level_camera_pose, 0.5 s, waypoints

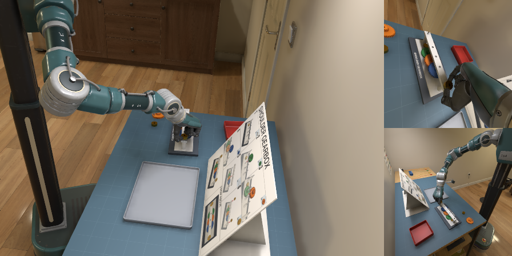R 25 740 1003, -1 100 0, 74 0 67, 9, tips 17 30 106, 18 63 108, 7 44 63, -10 42 57, -22 41 51. Base. Camera 801, 4 57 82, 100 -7 0
R506685501499600500574500567009t500500500i500500500m500500500r500500500l500500500 B500500500

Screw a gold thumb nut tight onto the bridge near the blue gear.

R505685501500600500598500479000t501507496i501490495r500501499
